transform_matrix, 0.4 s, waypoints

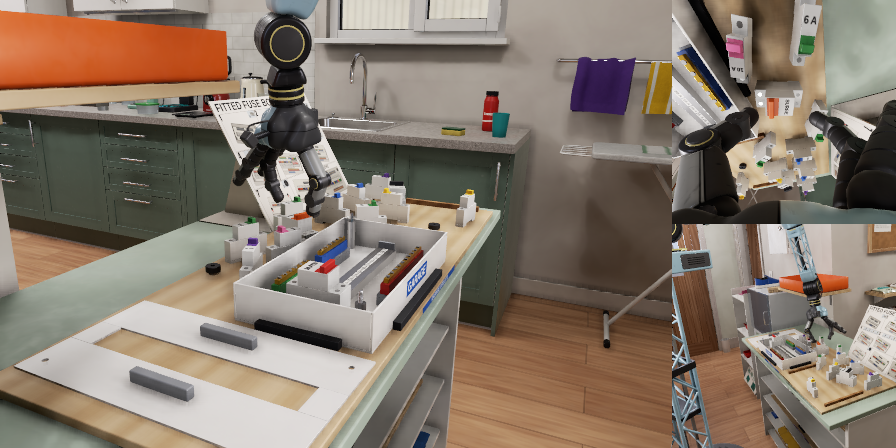R 591 -407 110, -7 -18 -98, 68 -73 9, 69, tips 0 -47 176, 30 125 157, 0 46 178, -30 124 157. Camera 584 564 352, -7 -96 -29, -100 7 2
matrix: 0.732 0.678 -0.066 0.591 0.659 -0.729 -0.184 -0.407 -0.173 0.092 -0.981 0.110; gripper: 0.069; thumb: 0.000 -0.047 0.176; index: 0.030 0.125 0.157; middle: 0.000 0.046 0.178; ring: -0.030 0.124 0.157

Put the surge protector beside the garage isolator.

matrix: 0.728 0.682 -0.068 0.588 0.663 -0.726 -0.182 -0.405 -0.173 0.088 -0.981 0.082; gripper: 0.042; thumb: 0.000 -0.032 0.176; index: 0.030 0.124 0.157; middle: 0.000 0.030 0.178
